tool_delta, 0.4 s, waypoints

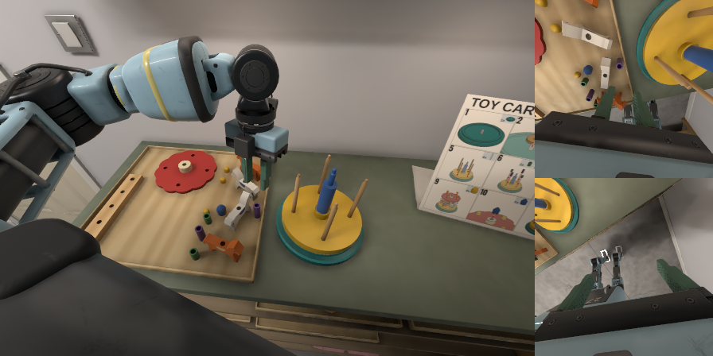R 304 126 6, 0 100 0, 92 0 -39, 110. L -23 330 315, -2 99 -16, 84 -7 -54, 32. Base. Head 23 46. Camera 490, 0 72 70, 100 0 0

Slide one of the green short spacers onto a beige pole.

R500500500 L446392594494476449500
